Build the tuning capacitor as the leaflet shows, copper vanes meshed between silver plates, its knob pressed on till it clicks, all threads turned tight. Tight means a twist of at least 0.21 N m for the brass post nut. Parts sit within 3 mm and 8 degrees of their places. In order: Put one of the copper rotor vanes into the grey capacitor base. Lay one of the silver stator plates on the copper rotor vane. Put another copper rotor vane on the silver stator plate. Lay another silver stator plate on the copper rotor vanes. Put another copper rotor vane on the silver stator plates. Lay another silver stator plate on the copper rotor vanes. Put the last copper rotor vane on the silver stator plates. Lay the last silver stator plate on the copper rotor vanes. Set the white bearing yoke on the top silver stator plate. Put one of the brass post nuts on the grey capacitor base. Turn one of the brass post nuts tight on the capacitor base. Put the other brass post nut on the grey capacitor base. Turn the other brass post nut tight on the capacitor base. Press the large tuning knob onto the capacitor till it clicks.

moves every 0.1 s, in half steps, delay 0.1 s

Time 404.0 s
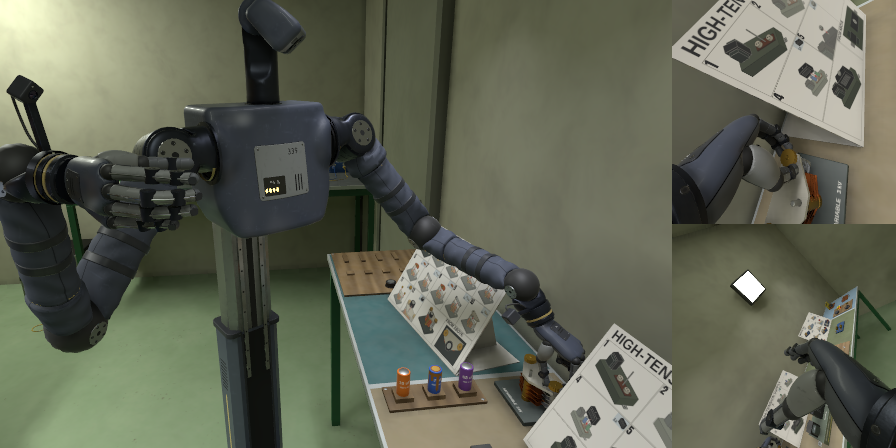C518 R456527380594504533533501406096t515488623i521606624m504606625r487607622l472604602e390599418 L618657453500600500425500566020t518473624i524437626m506439625r490459557l479460552e560601538

L498500498500466500500t500503500i499497500m500497500
L498500500500434500500t496495499i500502499m500502499r500501509l500501507
L500498500500420498500t497486497i500507498m500507498r500500507l500501506
L500498498500424498500t499478494i499511497m500511496r500499502l500500502
L500498498500450498500t503472491i498513496m499514494r500500497l501499498
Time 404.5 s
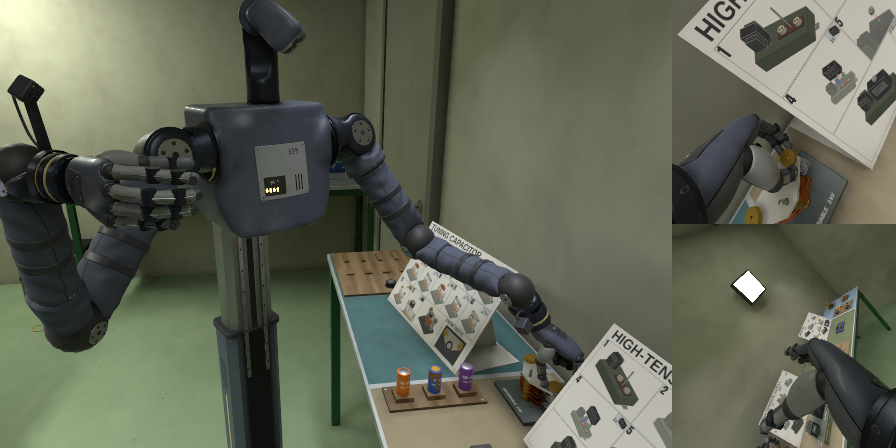C518 R456527380594504533533501406096t515488623i521606624m504606625r487607622l472604602e390599418 L618657453500600500405500531022t516474624i524436625m506437625r490460564l478461557e553606530

L502498500500482500500t506472490i498513496m499515493r500500497
L502500502500510500500r500500497l501499498e510496512
L502500502500526500500t508472490l500500498e516492526
L502502500500532500500r500499497l500500498
L502502500500534500500t505475491i497511496m500512494l500500498
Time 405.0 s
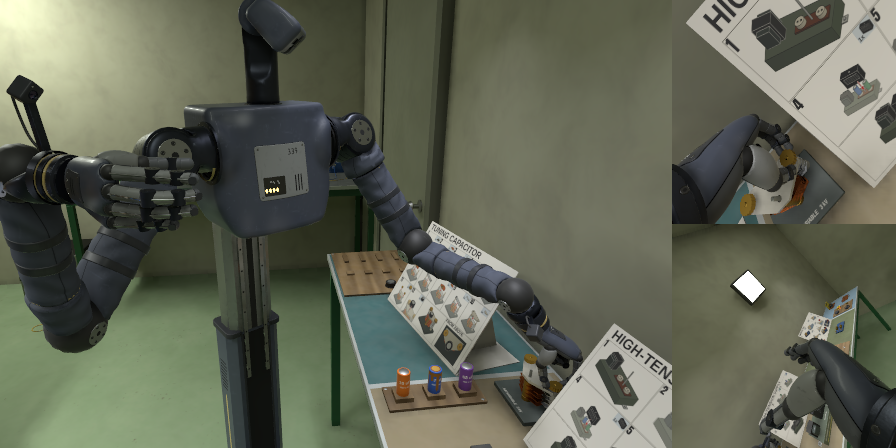C518 R456527380594504533533501406096t515488623i521606624m504606625r487607622l472604602e390599418 L618657453500600500402500519019t515472624i525438625m506438625r490459560l479459554e552607527

L500502498500534500500t503478493i497509497m500509496r500499498l500499498
L500502498500534500500t502480494m500508497r500499498l500499498
L500502498500534500500t500478493
L500502498500534500500t499476492i498512496m500510496r500499499
L498502498500534500500t498473490i498514495m500511495
